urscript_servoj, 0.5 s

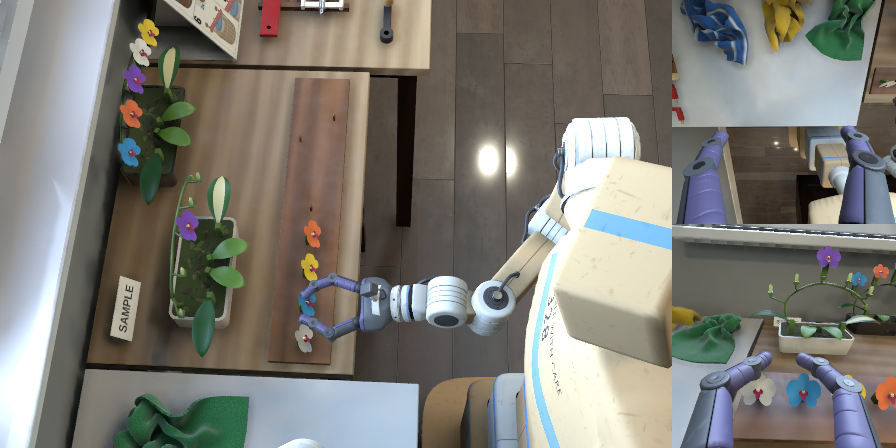R joints -1 9 -50 109 55 -22 83, 462 -164 108, 98 -4 -21, -4 -100 1, 27, tips 0 -22 146, 0 22 146. L joints 141 7 -146 60 -85 64 -150, 452 280 388, 0 0 -100, 0 -100 0, 126, tips 0 75 146, 0 -74 147. Torso joints 496. Base. Camera 322 420 1664, 6 -43 -90, -100 -3 -5
servoj([-0.0127, 0.1508, -0.8669, 1.8976, 0.9553, -0.3801, 1.4465]) # right
rq_move(201) # right
set_thumb([0.000, -0.022, 0.146]) # right
set_index([0.000, 0.022, 0.146]) # right
servoj([2.4633, 0.1136, -2.5497, 1.0397, -1.4779, 1.1198, -2.6240]) # left
rq_move(0) # left
set_thumb([0.000, 0.075, 0.146]) # left
set_index([0.000, -0.074, 0.147]) # left
set_torso([0.496])
set_base([0.000, 0.000, 0.0000])

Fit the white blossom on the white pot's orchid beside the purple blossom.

servoj([-0.1435, 0.0962, -0.9564, 1.8158, 0.9961, -0.1801, 1.4637]) # right
rq_move(200) # right
set_thumb([0.000, -0.021, 0.146]) # right
servoj([2.4616, 0.1121, -2.5518, 1.0371, -1.4765, 1.1213, -2.6245]) # left
